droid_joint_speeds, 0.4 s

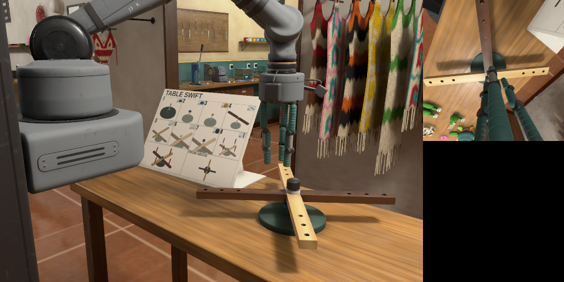R joints -64 95 51 77 -16 61 145, 516 -94 153, 1 0 -100, 22 98 0, 38. Torso joints 892. Base. Camera -197 -560 400, 70 67 -24, 69 -72 -1

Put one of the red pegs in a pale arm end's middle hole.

[-0.60, 0.17, -0.22, 0.39, 0.06, -0.19, 0.04, 0.70, -0.006, 0.000, 0.000, 0.000]
